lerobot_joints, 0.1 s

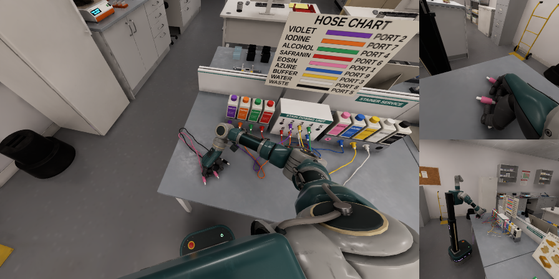R joints 34 36 -57 79 92 -86 -65, 369 -111 817, -44 -11 -89, -21 98 -2, 14, tips 16 27 107, 17 67 108, 6 43 74, -10 40 66, -21 39 59. Torso joints 805. Base. Head -15 56. Camera 121 -21 1515, 54 -14 -83, -26 -97 0
{"j1.pos": 33.6, "j2.pos": 36.1, "j3.pos": -57.1, "j4.pos": 79.4, "j5.pos": 91.9, "j6.pos": -86.0, "j7.pos": -64.8, "grip.pos": 14, "thumb_x.pos": 16.3, "thumb_y.pos": 26.7, "thumb_z.pos": 106.6, "index_x.pos": 17.4, "index_y.pos": 67.1, "index_z.pos": 108.3, "middle_x.pos": 6.0, "middle_y.pos": 43.5, "middle_z.pos": 74.2, "ring_x.pos": -9.6, "ring_y.pos": 39.7, "ring_z.pos": 65.5, "little_x.pos": -21.4, "little_y.pos": 38.9, "little_z.pos": 59.2, "t1.pos": 805.4, "forward.pos": 0.0, "left.pos": 0.0, "turn_left.pos": 0.0, "pan.pos": -15.0, "tilt.pos": 56.1}

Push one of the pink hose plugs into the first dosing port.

{"j1.pos": 33.5, "j2.pos": 36.0, "j3.pos": -57.3, "j4.pos": 79.1, "j5.pos": 91.6, "j6.pos": -86.0, "j7.pos": -65.0, "grip.pos": 13, "thumb_x.pos": 16.5, "thumb_y.pos": 28.3, "thumb_z.pos": 105.9, "index_x.pos": 16.7, "index_y.pos": 67.5, "index_z.pos": 109.7, "middle_x.pos": 6.0, "middle_y.pos": 43.5, "middle_z.pos": 74.8, "ring_x.pos": -9.7, "ring_y.pos": 39.9, "ring_z.pos": 65.7, "little_x.pos": -21.2, "little_y.pos": 38.8, "little_z.pos": 59.1, "t1.pos": 805.1, "forward.pos": 0.1, "left.pos": -0.1, "turn_left.pos": 0.0, "pan.pos": -15.0, "tilt.pos": 56.1}
